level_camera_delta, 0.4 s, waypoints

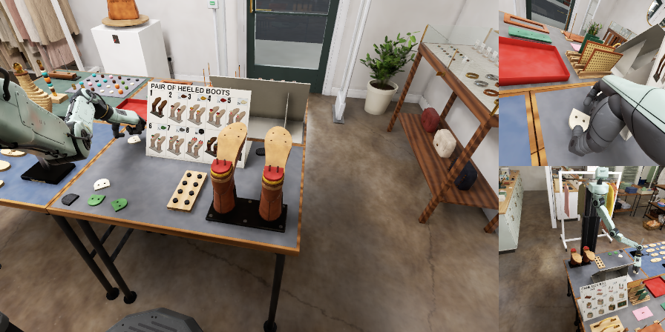R -521 681 1008, -10 98 15, 84 0 54, 32, tips 21 21 132, 21 92 133, 8 53 89, -13 48 80. Base. Camera 714, 0 65 76, 100 -1 0

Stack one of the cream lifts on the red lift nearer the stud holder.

R500533500500498500501t500500500i500500500m500500500r500500500 B500500500
